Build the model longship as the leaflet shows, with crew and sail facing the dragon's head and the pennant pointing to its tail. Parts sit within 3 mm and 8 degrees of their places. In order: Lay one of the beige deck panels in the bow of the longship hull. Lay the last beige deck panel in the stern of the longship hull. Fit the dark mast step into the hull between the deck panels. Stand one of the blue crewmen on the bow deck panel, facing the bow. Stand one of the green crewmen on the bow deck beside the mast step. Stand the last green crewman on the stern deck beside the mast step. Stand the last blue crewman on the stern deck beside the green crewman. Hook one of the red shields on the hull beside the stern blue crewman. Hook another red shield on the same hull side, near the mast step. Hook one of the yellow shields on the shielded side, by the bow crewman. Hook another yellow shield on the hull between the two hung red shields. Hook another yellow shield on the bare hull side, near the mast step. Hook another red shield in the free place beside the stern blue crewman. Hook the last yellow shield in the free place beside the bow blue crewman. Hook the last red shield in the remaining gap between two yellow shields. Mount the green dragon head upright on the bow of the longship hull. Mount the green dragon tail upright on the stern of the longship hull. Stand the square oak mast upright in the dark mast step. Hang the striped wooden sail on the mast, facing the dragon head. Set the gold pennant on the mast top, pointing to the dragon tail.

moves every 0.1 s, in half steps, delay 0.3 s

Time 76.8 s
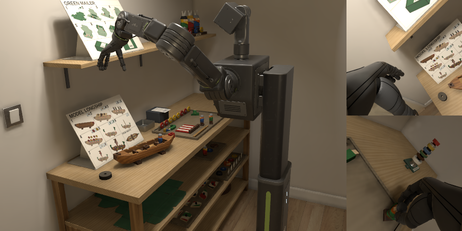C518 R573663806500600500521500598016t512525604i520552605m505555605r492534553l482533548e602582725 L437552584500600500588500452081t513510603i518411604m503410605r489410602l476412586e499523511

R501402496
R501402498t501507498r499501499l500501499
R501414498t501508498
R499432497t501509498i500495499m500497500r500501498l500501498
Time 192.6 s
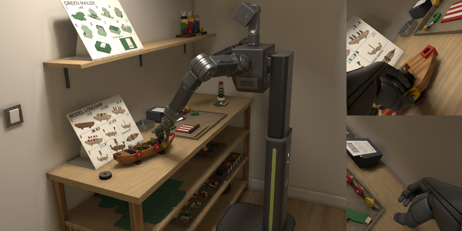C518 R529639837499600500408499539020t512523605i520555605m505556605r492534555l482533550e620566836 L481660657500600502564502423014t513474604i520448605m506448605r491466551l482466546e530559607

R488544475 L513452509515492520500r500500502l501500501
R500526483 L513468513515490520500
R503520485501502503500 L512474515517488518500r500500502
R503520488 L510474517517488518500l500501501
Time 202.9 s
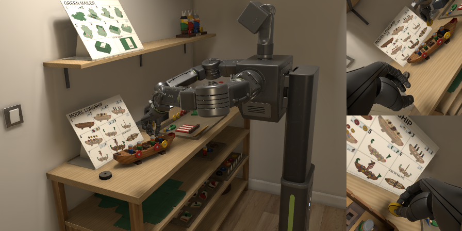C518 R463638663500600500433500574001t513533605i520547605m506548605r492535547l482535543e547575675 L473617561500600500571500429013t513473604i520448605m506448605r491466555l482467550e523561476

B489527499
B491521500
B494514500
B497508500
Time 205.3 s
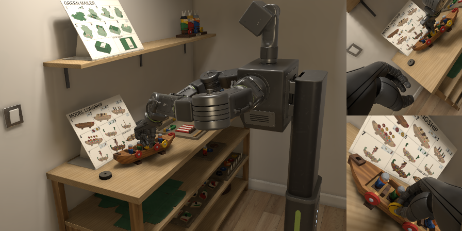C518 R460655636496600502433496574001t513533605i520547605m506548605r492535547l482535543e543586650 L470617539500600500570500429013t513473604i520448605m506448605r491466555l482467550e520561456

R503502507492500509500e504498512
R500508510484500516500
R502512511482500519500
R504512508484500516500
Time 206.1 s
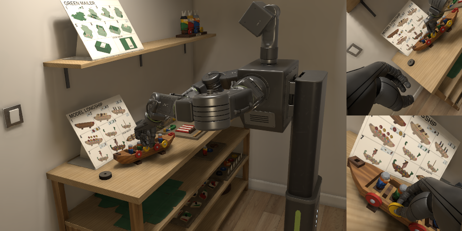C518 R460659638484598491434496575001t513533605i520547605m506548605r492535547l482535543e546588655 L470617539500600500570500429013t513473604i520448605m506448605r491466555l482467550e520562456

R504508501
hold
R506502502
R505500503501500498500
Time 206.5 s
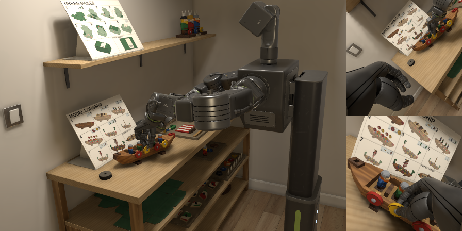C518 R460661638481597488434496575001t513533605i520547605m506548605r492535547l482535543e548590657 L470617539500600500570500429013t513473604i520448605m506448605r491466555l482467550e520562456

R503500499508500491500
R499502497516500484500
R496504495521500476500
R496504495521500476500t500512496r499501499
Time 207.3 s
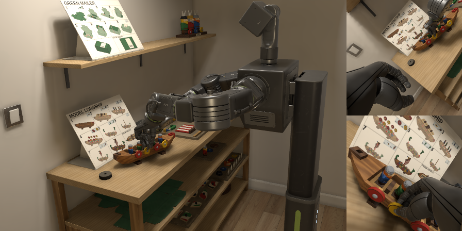C518 R460662637495600500433496574001t512533605i520547605m506547605r491536547l482535543e543590648 L470617539500600500570500429013t513473604i520448605m506448605r491466555l482467550e520562456

hold
hold
Rt501509497i499496499m499495498 L496506499497512501500t500504500i500497500m500497500
Rt500503499i500499499m500498499 L487512501494528501500
Rt500499500i500501500m500501500 L476522500491548503500
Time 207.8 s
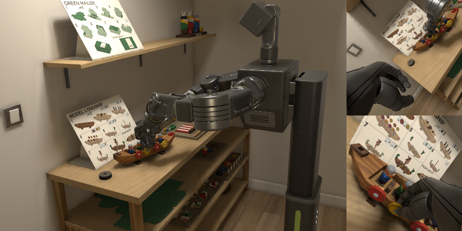C518 R460662637496600502433496574001t512533605i520547605m506547605r491536547l482535543e542590647 L470617539500600500570500429013t513473604i520448605m506448605r491466555l482467550e520562456

Rt500499500i500501500m500501500 L467528502487564505500
Rt500498500i500502500m500502500 L458536501484578509500
Rt500498500i500503500m500503500 L454542500483588510500
Rt500493499i500506500m500507500r500499501l500500501 L452546499484594513500
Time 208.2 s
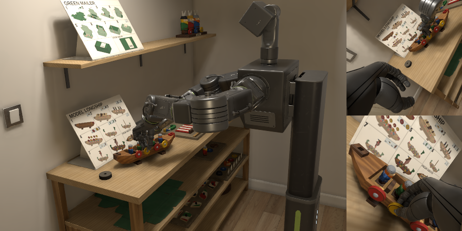C518 R460662637496600502433496574004t512532605i520548605m506548605r491536547l482535543e542590647 L467620539499600496556498417019t513477604i520445605m506445605r491466555l482467550e517565458

R503496499i500507500m500509500l501498502 L452546499486598517500
R503482499t500495500m500508501r500500504l500499504 L452544499488598521500
R501464503m500502500r500499503l500499503e497476505 L453544497490598522500
R490442518i500499500m500498500r500499506e496464507 L452544496493598522500
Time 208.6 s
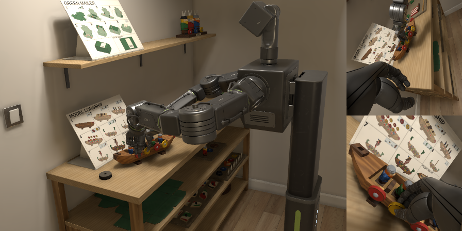C518 R460662637496600502433496574013t512527605i520553605m505553605r491535547l482535543e542590647 L458628539489599490508491401020t513477604i520445605m506445605r491466555l482467550e508576464

R478428536500496500500m500497500l500500501 L453546495495596521500
R472422573498488499500r500500504l501500501 L453544495500594522500e460532555
R476420607499482497500l501500501 L455542496503590521500e459514554
R504422633498476499500l500500501 L459536496504580519500e462500549
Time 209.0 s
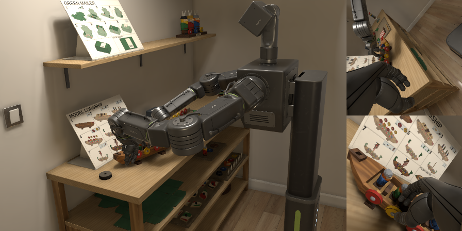C518 R458656639496600502433496574020t512524605i520556605m505556605r491534553l481533547e542584649 L449636538473596497453484413020t513477604i520445605m506445605r491466555l482467550e501585473

R538424637498472499500l500500501 L466530496503568517500e467498545
R577428625500470500500l500500501 L473522496503554514500e474496538
R607434609501470498500l500500501 L481516497502540511500e478496533
R630442586499472497500 L489508498503524507500e485494522
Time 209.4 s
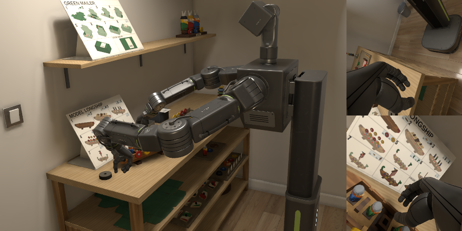C518 R455643657497600501425497566019t512524605i520555605m505555605r491534555l482533548e548577661 L440643538465593515418478447020t513477604i520445605m506445605r491466555l482467550e495587481

R646448570499474497500l501500501
R656456552498476496500 L501500498
R661462541499478497500
R666466530498480496500e663482548
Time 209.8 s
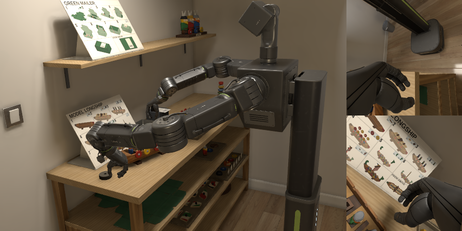C518 R473631675498600501415497552019t512524605i520555605m505555605r491534556l482533549e570569681 L436646538465590525409474467020t513477604i520445605m506445605r491466555l482467550e492586485

R666468523498482496500e665488532
R669472515498482496500e669496515
R669476508498484496500e668504498
R663478502499486497500
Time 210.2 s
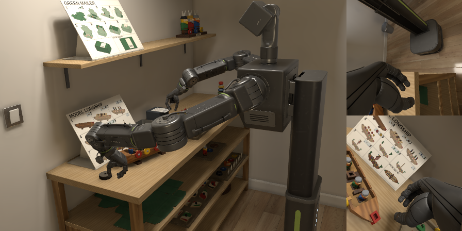C518 R501624683498600501409498540019t512524605i520555605m505555605r491534556l482533550e600566691 L436646537465590525409474467020t513477604i520445605m506445605r491466555l482467550e492586485

R655482496499488497500
R638484492499490497500
R619488489498492496500
R595492487498494496500
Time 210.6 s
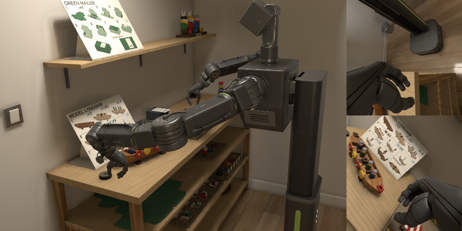C518 R529620684498600501405498532019t512524605i520555605m505555605r491534556l482533550e630568689 L436646538465590525409474467020t513477604i520445605m506445605r491466555l482467550e492586485

R573496489
R544498491499496497500
hold
hold
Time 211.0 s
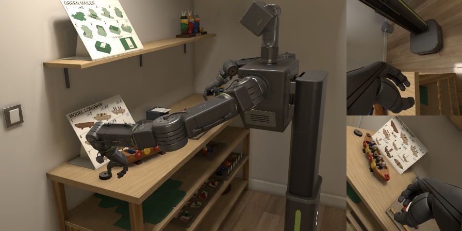C518 R549618682499600500404499527019t512524605i520555605m505555605r491534556l482533550e648572681 L437646538465590525409474467020t513477604i520445605m506445605r491466555l482467550e492586485

R503500499
hold
hold
B502497497
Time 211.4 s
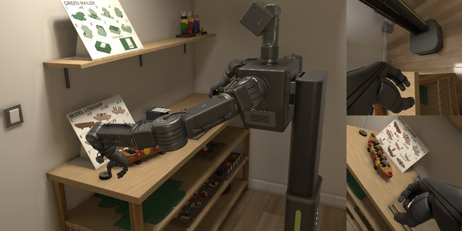C518 R553618682500600500403500526019t512524605i520555605m505555605r491534556l482533550e650573680 L436646538465590525409474467020t513477604i520445605m506445605r491466555l482467550e492586485

B506491492
B512485485
B516478479
B520472474
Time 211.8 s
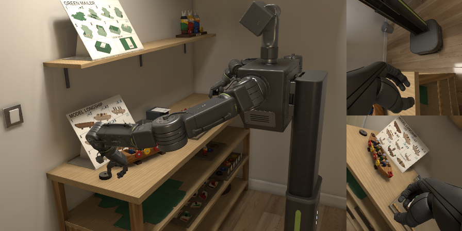C518 R553617682500600501404500526019t512524605i520555605m505555605r491534556l482533550e652573681 L436646539465590525409474467020t513477604i520445605m506445605r491466555l482467550e491586488

B524466469
B528461463
B531456458
B534452454
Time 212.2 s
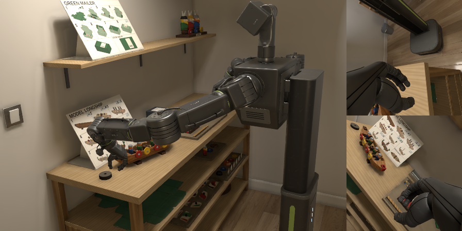C518 R560618698500600500405500532019t512524605i520555605m505555605r491534556l482533550e659573690 L434646562467590528407474473020t513477604i520445605m506445605r491466555l482467550e485586510

B536448451
B538444448
B540442446
B541440444
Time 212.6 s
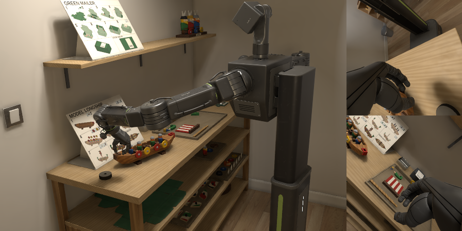C518 R576618724500600500410500544019t512524605i520555605m505555605r491534556l482533550e674573705 L434646605470590532405474485020t513477604i520445605m506445605r491466555l482467550e477586549

B541439443
B541439443
B541440444
B541441445
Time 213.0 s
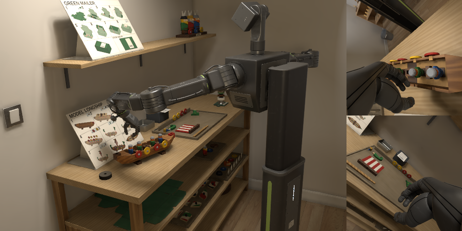C518 R601618756500600500418500558019t512524605i520555605m505555605r491534556l482533550e695573721 L442647661476590536403474501020t513477604i520445605m506445605r491466555l482467550e476586599

B540442446
B538445448
B535448451
B533453455
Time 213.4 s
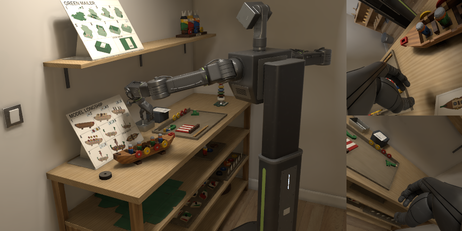C518 R632618783500600500429500570019t512524605i520555605m505555605r491534556l482533550e719573734 L459646716482590539405474516020t513477604i520445605m506445605r491466555l482467550e483586648

B530457460
B527462465
B523468470
B519474475
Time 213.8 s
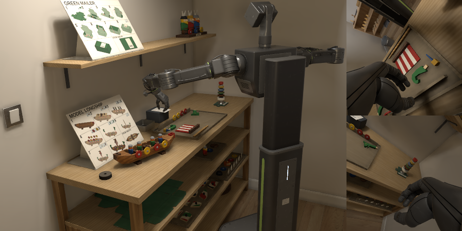C518 R662618802500600500440500580019t512524605i520555605m505555605r491534556l482533550e740573740 L482646760487590541408474530020t513477604i520445605m506445605r491466555l482467550e494586687

B515480480
B510486486
B506493493
hold
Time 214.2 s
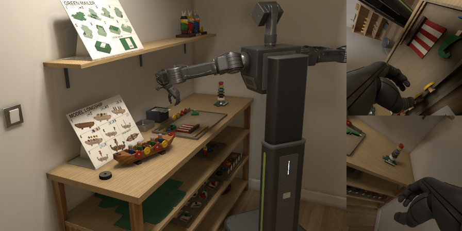C518 R681618812500600500446500584019t512524605i520555605m505555605r491534556l482533550e752573743 L498646785491590542411474537020t513477604i520445605m506445605r491466555l482467550e503586709

hold
L497500498500502500500
hold
hold
